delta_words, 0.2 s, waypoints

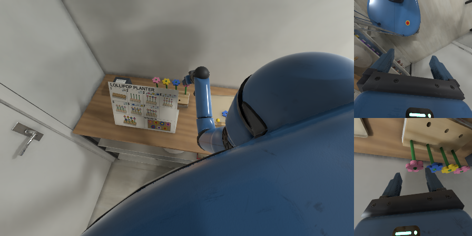R 78 663 653, -19 80 57, -95 0 -31, 62. L -237 751 -103, 0 100 0, -82 0 -58, 94. Base. Camera 864, 0 87 50, 100 0 0

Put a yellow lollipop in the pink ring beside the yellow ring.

R right 31 up 10 near 34 tipnear 3 cw 10 tipright 1 L right 0 B500500500
